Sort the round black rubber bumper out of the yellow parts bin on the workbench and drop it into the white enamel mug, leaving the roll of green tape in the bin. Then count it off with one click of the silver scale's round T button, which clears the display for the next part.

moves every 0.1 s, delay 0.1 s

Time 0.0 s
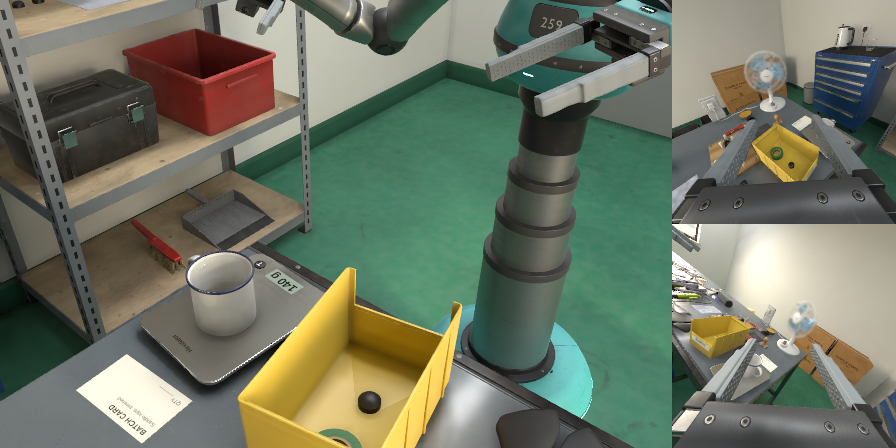C534 R464566470486507401407465511080e524598552 L541555381408528473473503596080e636593397

hold
R502502495501501499500
R506504487503502498500
R511507475506503496500
R515511464510504494500
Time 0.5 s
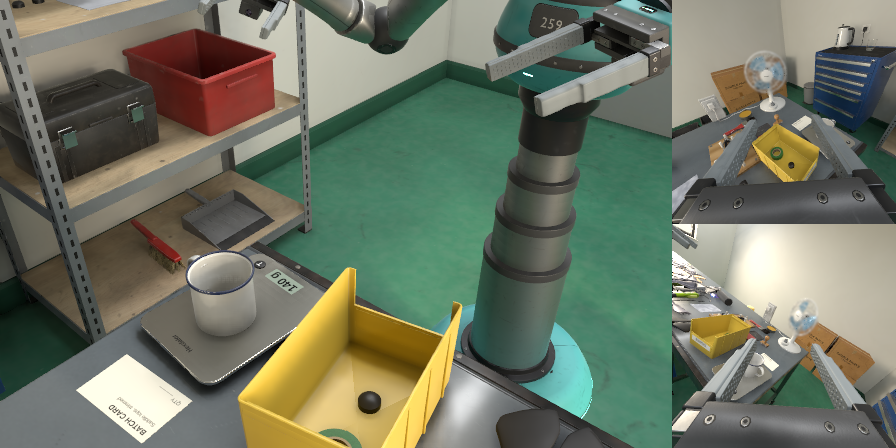C534 R466567466484510402407466511080e525597553 L541555381408528473473503596080e636593397

R519514458512505493500
R523514456511505493500
R525514455511505493500e466478494
R525514455512506493500e457477482
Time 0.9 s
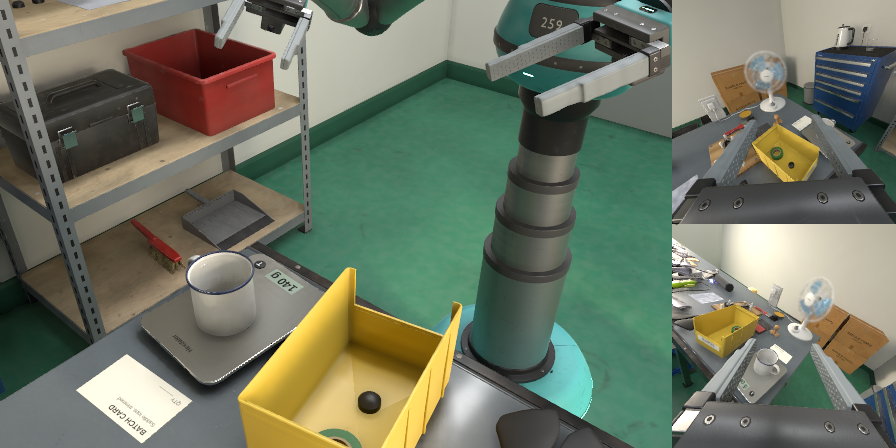C534 R474573447480529406404474513080e517589556 L541555381408528473473503596080e636593397

R522513462512506493500
R518510471510505493500
R514509478509505494500e470489468
R513509478510506494500e477509455
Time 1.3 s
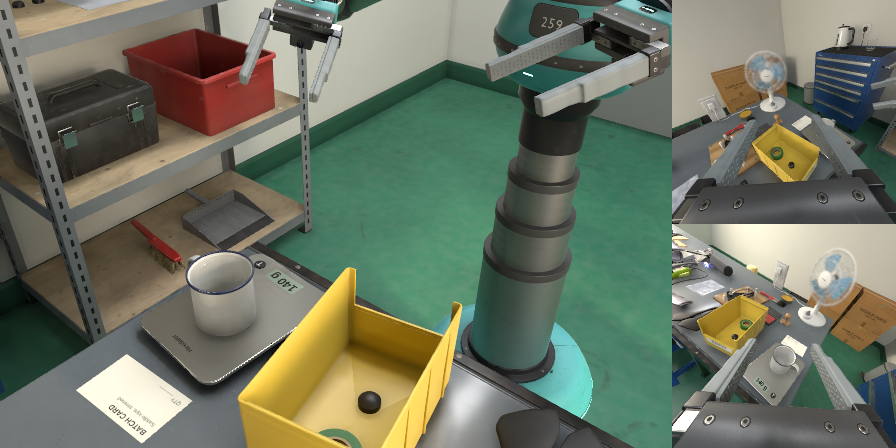C534 R484579432476546414403482517080e499580547 L541555381408528473473503596080e637593397

R516510476510506493500e485522439
R520510473511505493493e489519433
R523511470512505492500e492510428
R526513467514506491487
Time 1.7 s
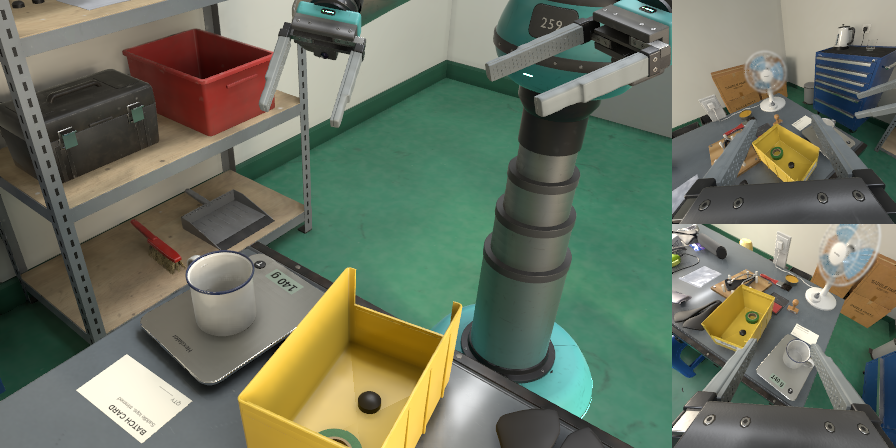C534 R491583421475561425403488523074e492586523 L541555381408528473473503596080e636593397

R528514466515506491500e498491429
R529512468515506491493e497478439
R528514469514507491500e499472446
R528517468514507491493e503471450
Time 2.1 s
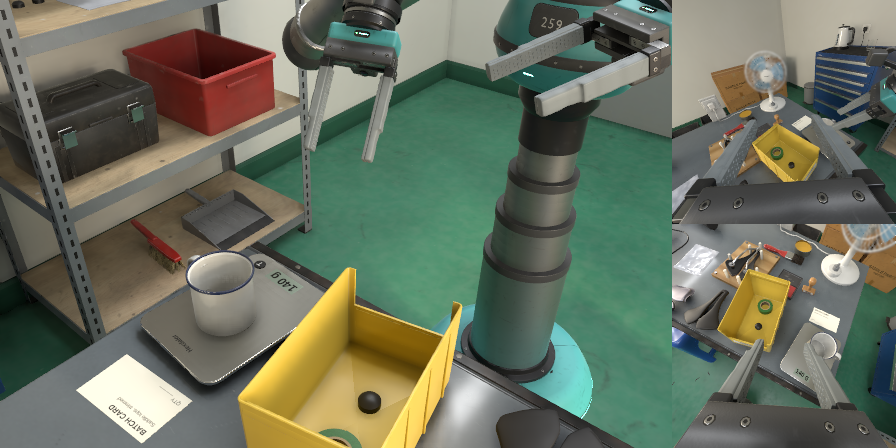C534 R504589406478579443405495531058e490582492 L541555381408528473473503596080e637593397

R524521469514507491500e507472456
R521525470514506491500e510475462
R516532470509504494500e514490471
R511538470504502497500e517505479
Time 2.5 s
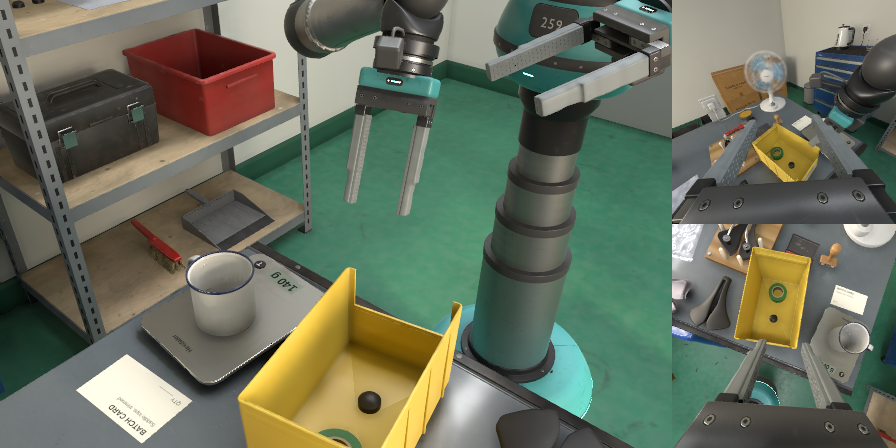C534 R514601391483592465409499540051e495569469 L541555381408528473473503596080e636593397

R505544472
R499547475
R495547480
R493545483
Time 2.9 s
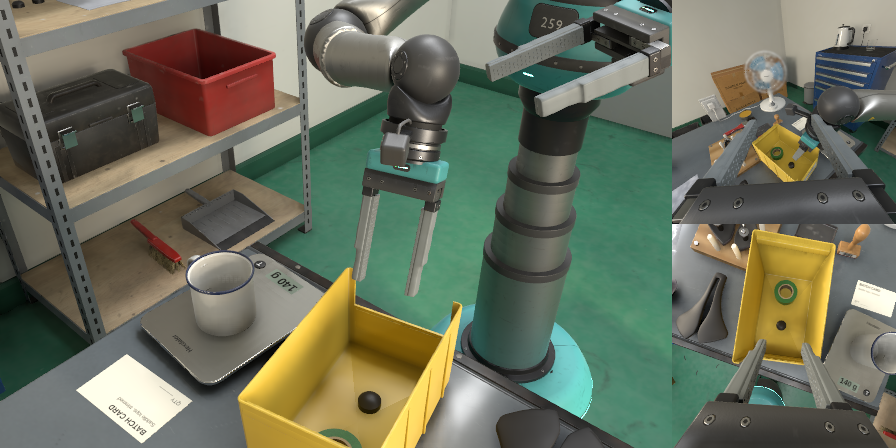C534 R514620380484593467409499541051e502575463 L541556381408528473473503596080e637593397

R494536488
R496525492
R499513496
R499505499
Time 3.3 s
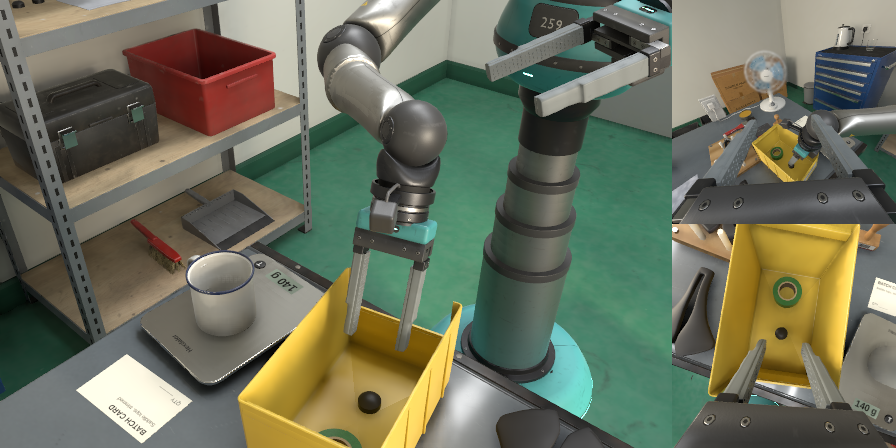C534 R513631376484593466409500541051e505578462 L541555381408528473473503596080e637593397

hold
hold
R500507498
R500516496
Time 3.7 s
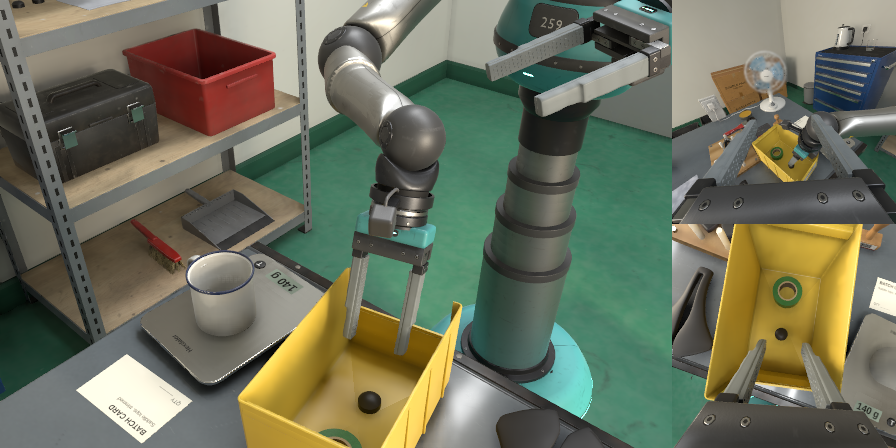C534 R512632376484593466409500541051e505579462 L541555381408528473473503596080e637593397

R501525494
R500530492
R498529492
R497524492
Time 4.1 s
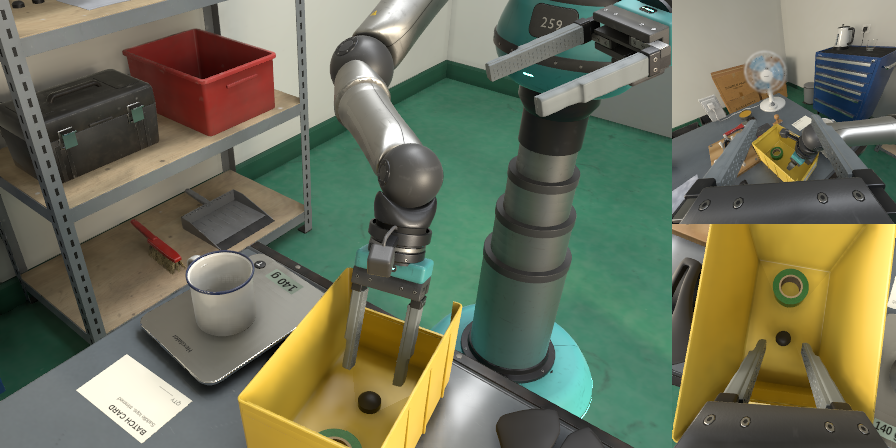C534 R512644373485593466409500541051e509582460 L541556381408528473473503596080e637593397

R497517493
R498512496
R499506498
hold
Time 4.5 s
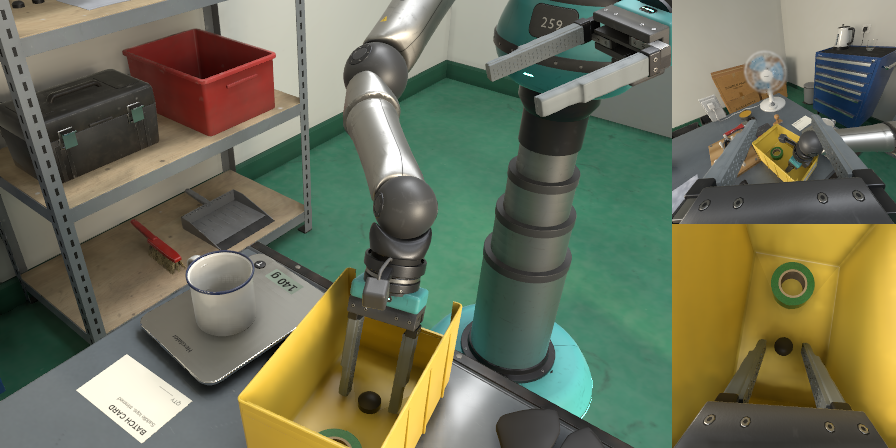C534 R511650370485593466409500541051e514583458 L541555381408528473473503596080e637593397

hold
R501500500500500500460
R500500500500500500460
R500500500500500500460
R500500500500500500460
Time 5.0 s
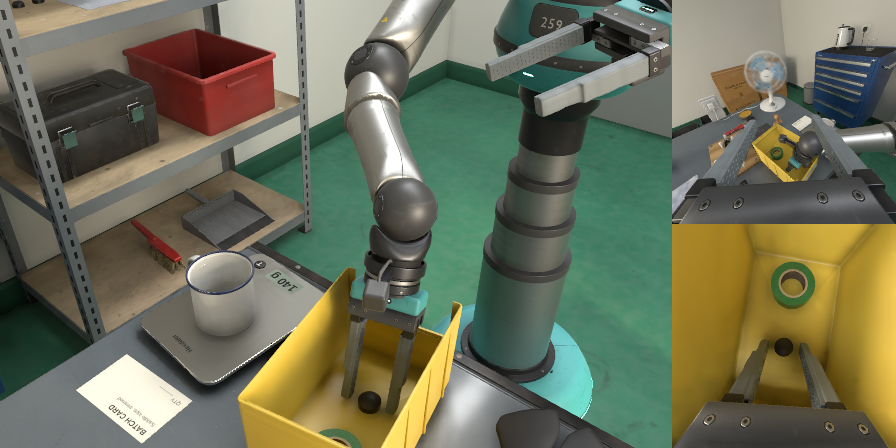C534 R511651370484593466409500541040e515583457 L541555381408528473473503596080e637593397

hold
hold
hold
hold
R500492500
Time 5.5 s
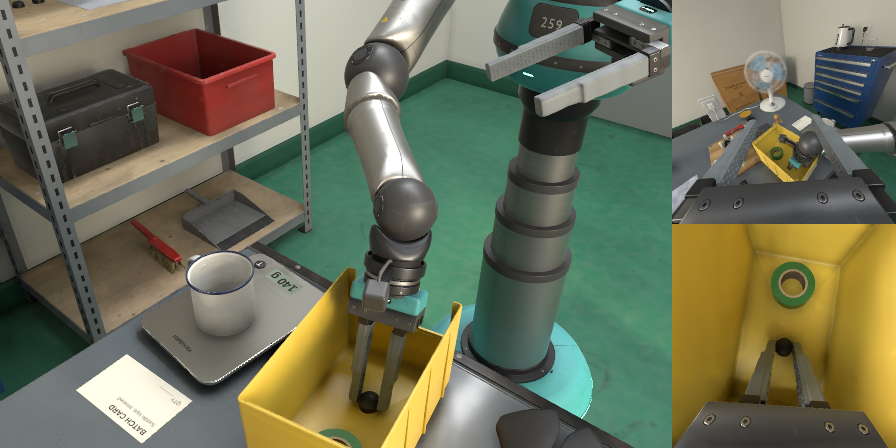C534 R511651370484593466409500541024e515583457 L541555381408528473473503596080e637593397

R500481500
R500469499
R499460500
R499453500
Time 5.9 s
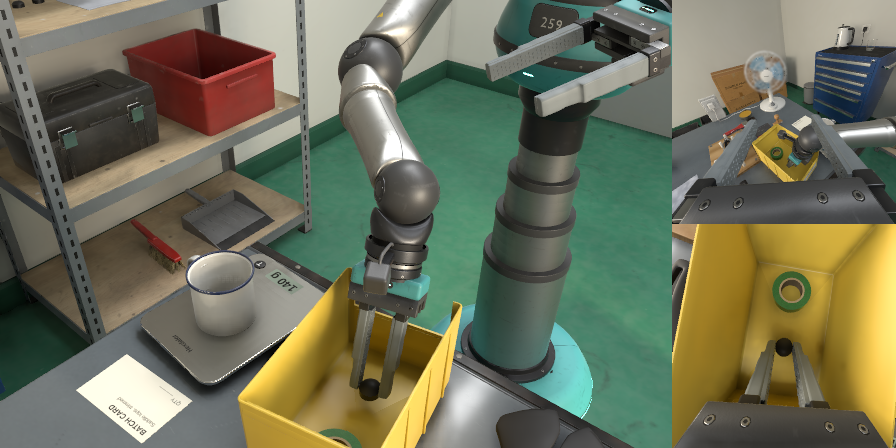C534 R511641370484593465409500541024e510579458 L541555381408528473473503596080e637593397

R498451502
R493452505
R485455510
R476463517500503499500
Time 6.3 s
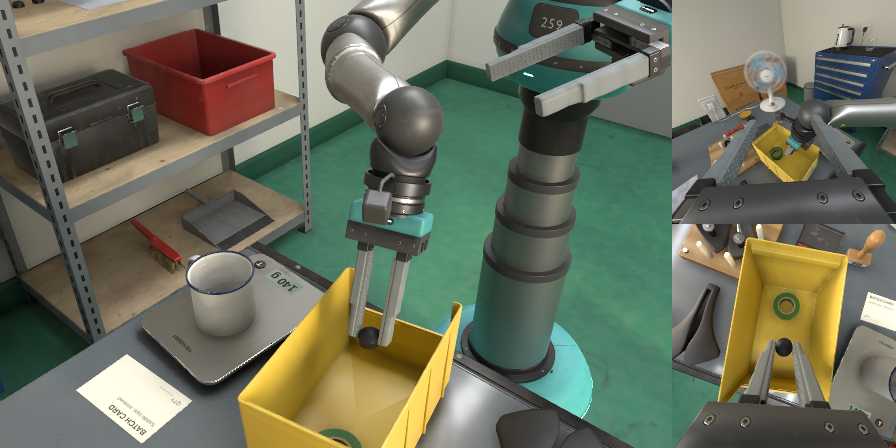C534 R509619372484593465409500541024e503571459 L541555381408528473473503596080e637593397

R468474523500505499500
R463487527501506500500
R460496529501507500500
R460504529501508499500
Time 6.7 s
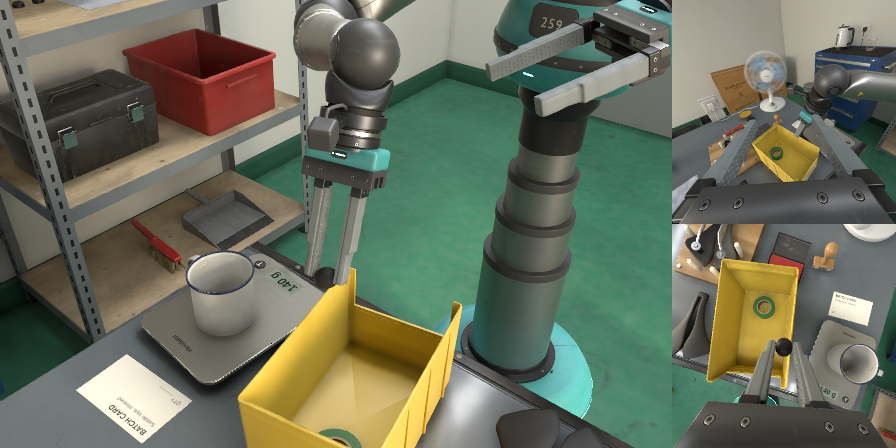C534 R494610382482593467412500547024e494568469 L541555381408528473473503596080e637593397

R459508529501508499500
R460512529501508500500e489507525
R462514528501507500500
R464516526501507500500
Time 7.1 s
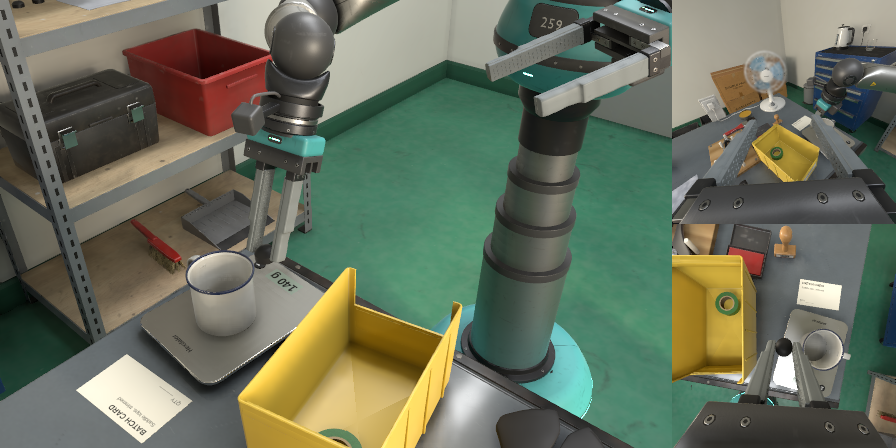C534 R479613394480593470418500557024e489570478 L541555381408528473473503596080e637593397

R468516523501507500500
R477514517501505500500
R486510511500503500500
R493506505
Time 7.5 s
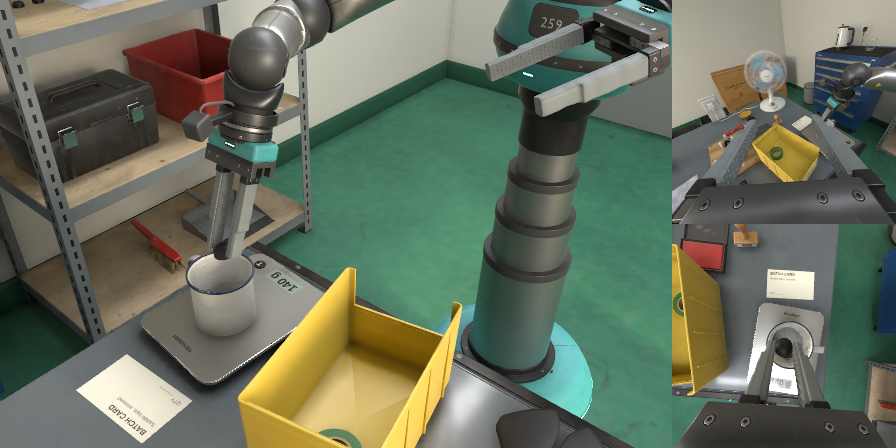C534 R465620404478594473423500564024e487572486 L541555381408528473473503596080e637593397

hold
hold
hold
hold
R501509499
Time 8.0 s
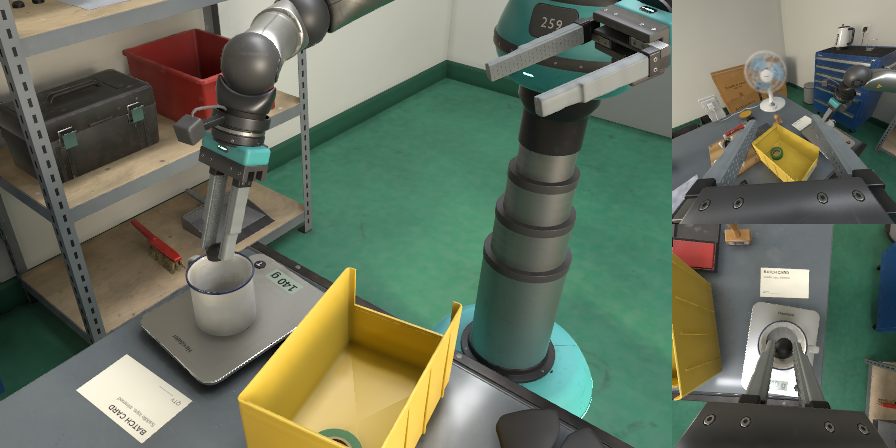C534 R463621405477594473424500565024e487572488 L541555381408528473473503596080e637593397

R501519498
R499527498
R498531498
R498527498
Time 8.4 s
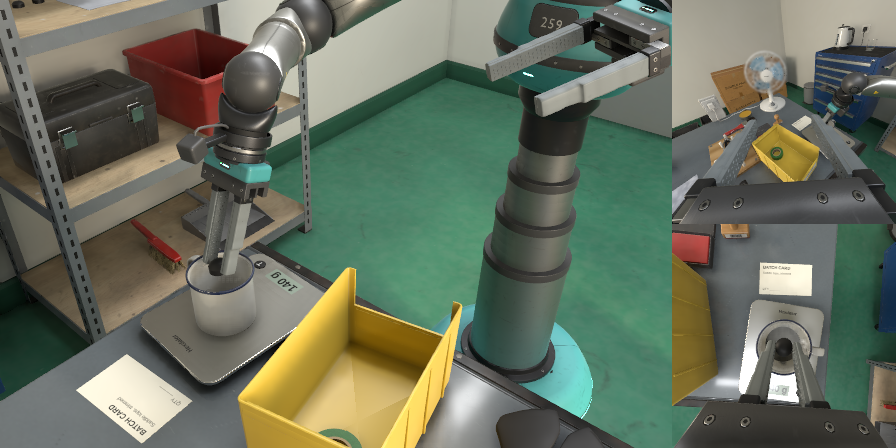C534 R463630404478594474424500565024e489576487 L541555381408528473473503596080e637593397

R499519498500500500510
R500510499
hold
hold
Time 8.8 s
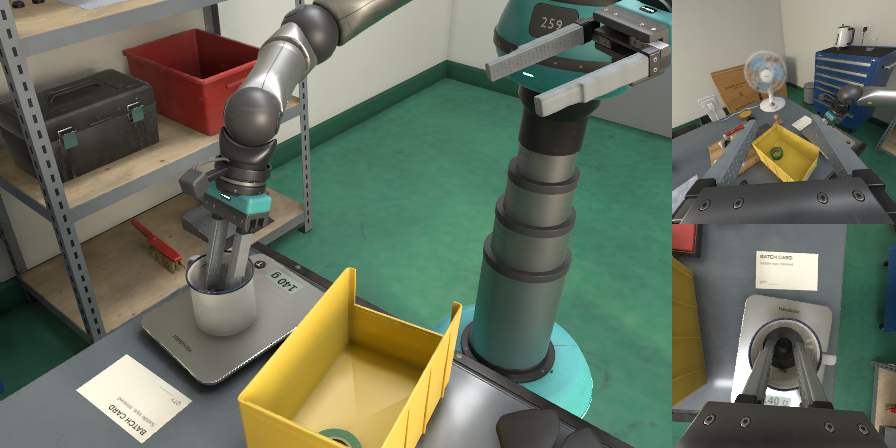C534 R463637403478594474424500565034e490578486 L541555381408528473473503596080e637593397

hold
hold
R500492501
R500483501500500500466
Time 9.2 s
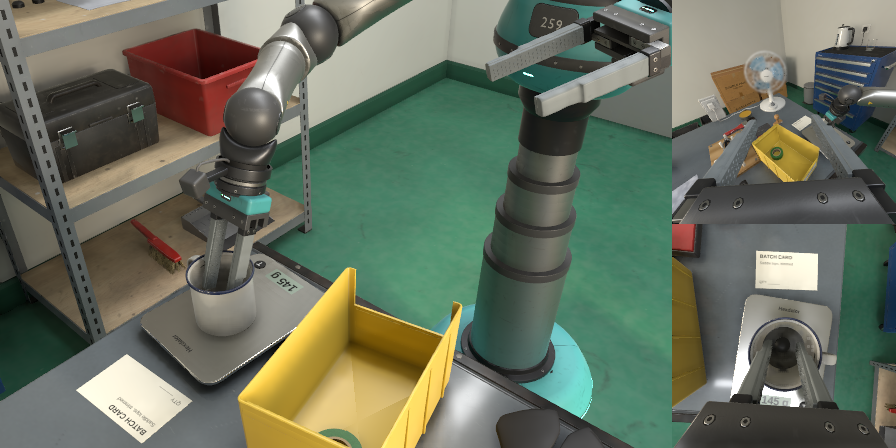C534 R463637403478594474424500565034e490578486 L541555381408528473473503596080e637593397

R501471501
R503464503
R505468510
R507477518500501500500
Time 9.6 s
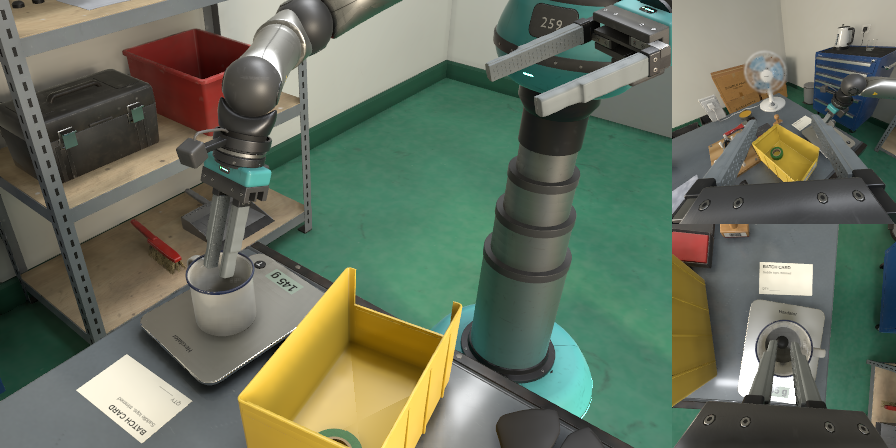C534 R464626404477594473424500565015e487574487 L541555381408528473473503596080e637593397

R511490530501503500500
R514500539501504499500
R516507543501504499500
R516513543501504499500
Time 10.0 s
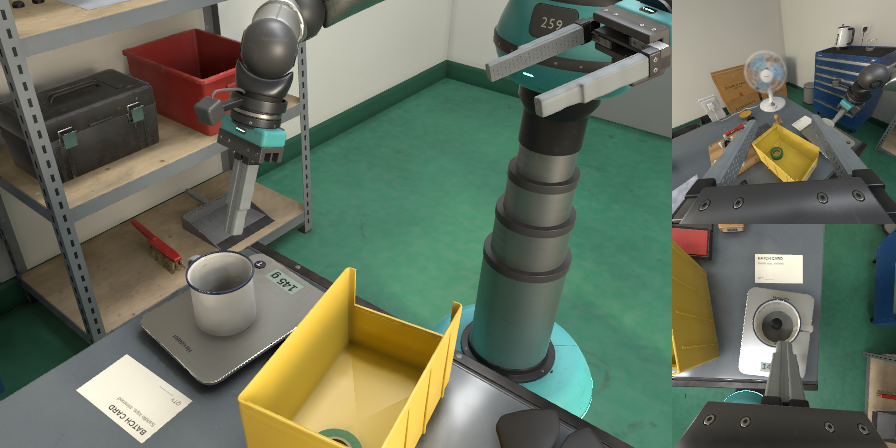C534 R468620417476594475426500568000e484573499 L541556381408528473473503596080e637593397

R514520538501504499500
R511524530501503499500
R507521520501502499500
R504515511
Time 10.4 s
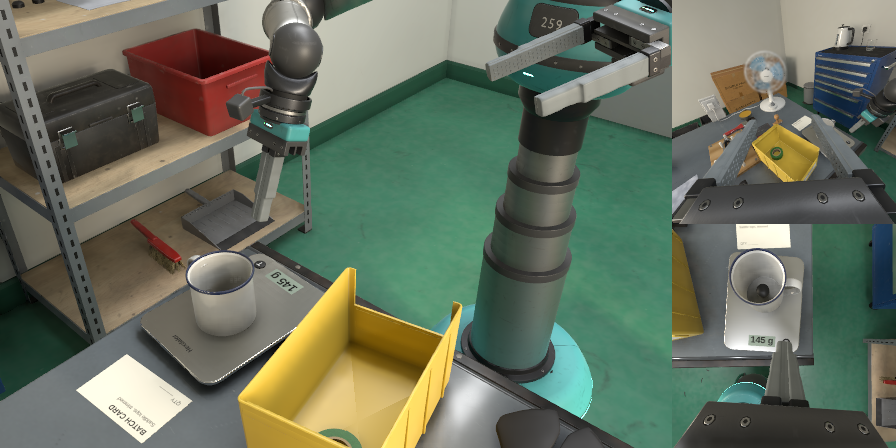C534 R474628433476594477430500572000e485574515 L541555381408528473473503596080e637593397

R502508505500501500500
hold
hold
hold
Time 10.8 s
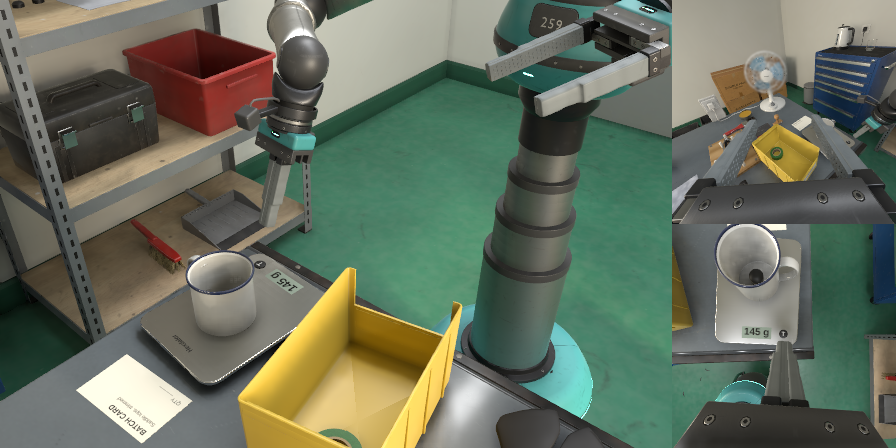C534 R475632436476594478431500573000e485575518 L541555381408528473473503596080e637593397

hold
R497507496
R493515493
R490524491
R489528490
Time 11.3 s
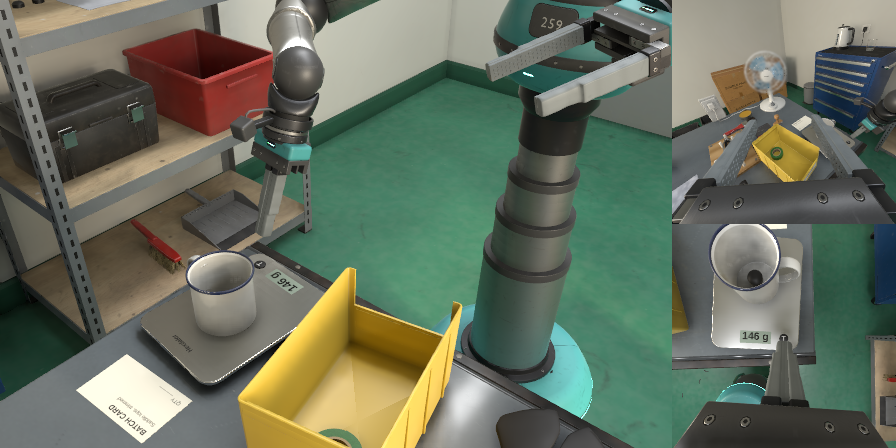C534 R473636434476594478431500573000e486577516 L541555381408528473473503596080e637593397

R493525493
R497519496
R499514499
R500510500
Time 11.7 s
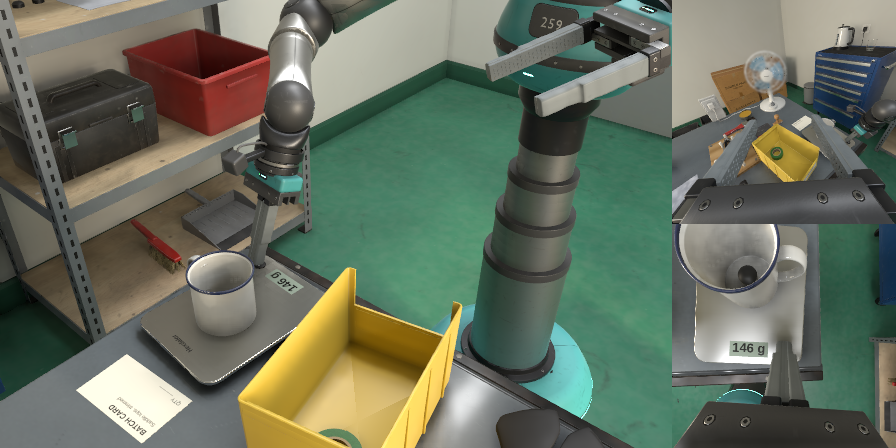C534 R471647431476594478431500573000e488581512 L541555381408528473473503596080e637593397

hold
R500503501
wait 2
R500496501
R501488501501500500540
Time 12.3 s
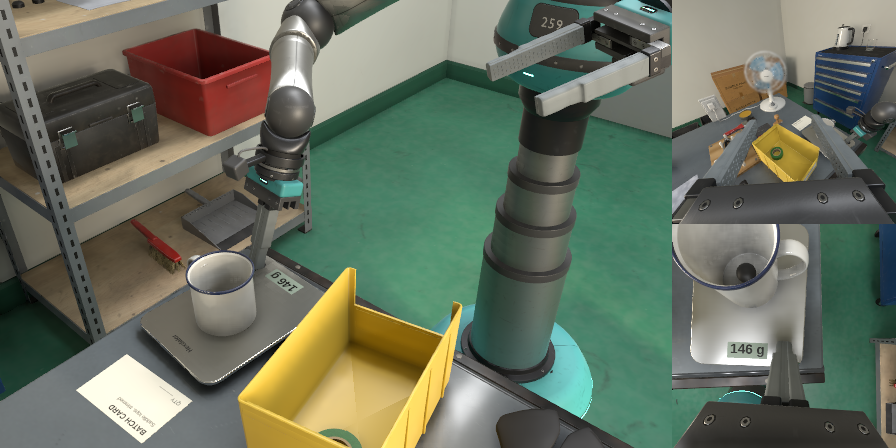C534 R471648431476594477431500573000e488582512 L541555381408528473473503596080e637593397

R503476503500500500540
R506465505500500500540
R509460508500500500540
R511460510500500500540
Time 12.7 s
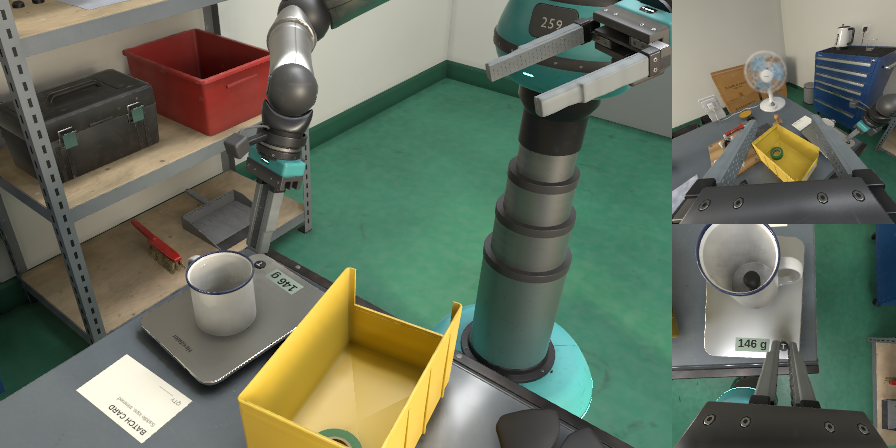C534 R473636433476594478431500573021e486577515 L541555381408528473473503596080e637593397

R511462510500500500540
R510467509500500499540
R507476506500500499537
R504485505
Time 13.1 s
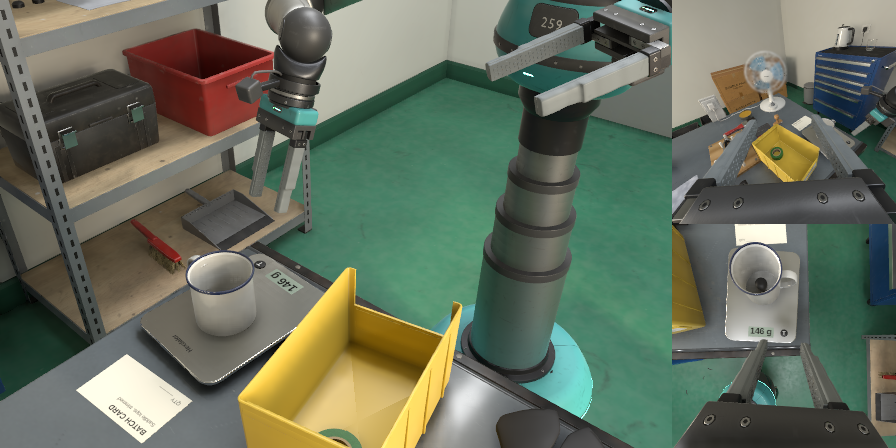C534 R477620437476594477431500573057e484571518 L541555381408528473473503596080e637593397

R502492502
hold
hold
hold
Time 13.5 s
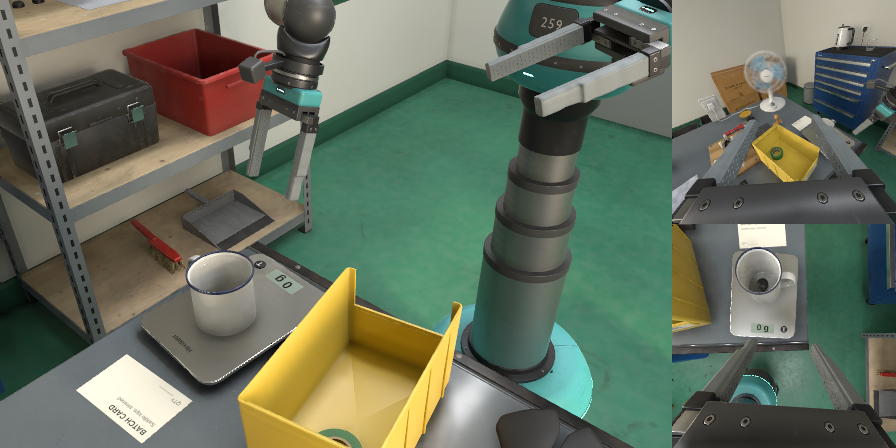C534 R478617438476594477431500573080e484570519 L541555381408528473473503596080e637593397

hold
hold
hold
hold
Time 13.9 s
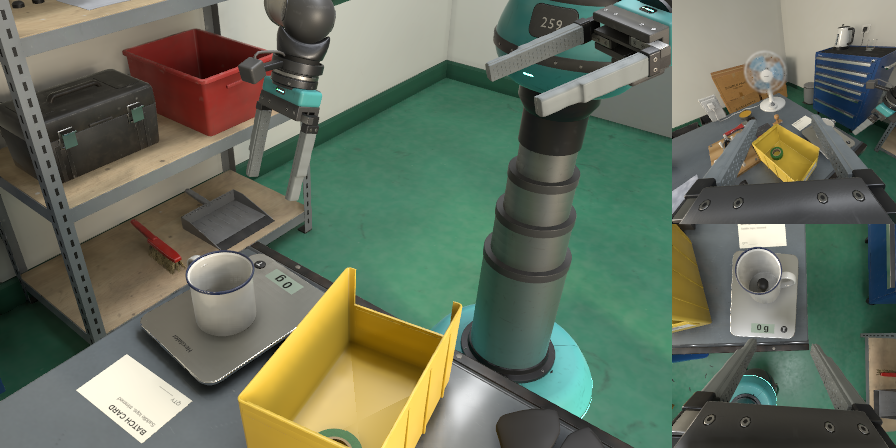C534 R478617438476594477431500573080e484570518 L541555381408528473473503596080e637593397

hold
hold
hold
hold
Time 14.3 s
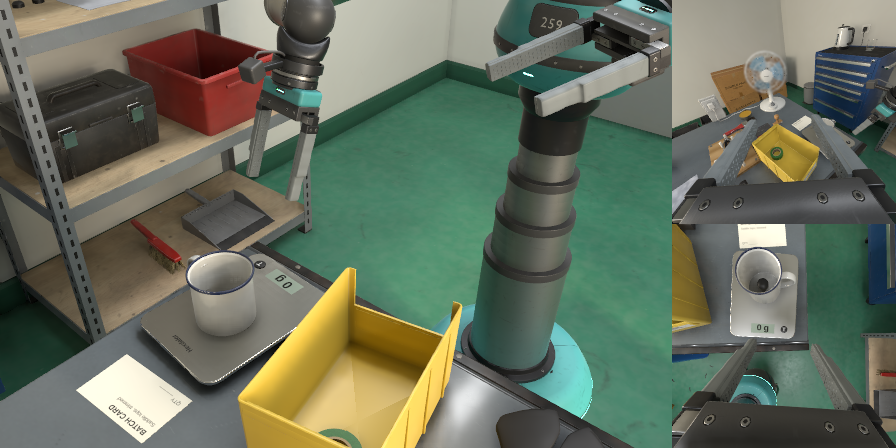C534 R478617438476594477431500573080e484570518 L541555381408528473473503596080e637593397

done
